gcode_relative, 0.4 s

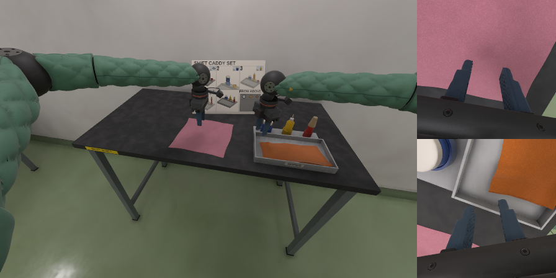R 743 -213 82, 0 -1 -100, -90 -44 0, 33. L 798 60 90, 0 0 -100, -98 22 0, 39. Base. Camera 150 1 512, 77 3 -64, 3 -100 0

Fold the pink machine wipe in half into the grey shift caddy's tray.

T1 G91 G1 X13.7 Y69.1 Z3.9 A-0.1 B-0.1 C-15.9 S36.4
T2 G91 G1 X17.2 Y67.0 Z1.4 A-0.3 B0.1 C-0.7 S43.0
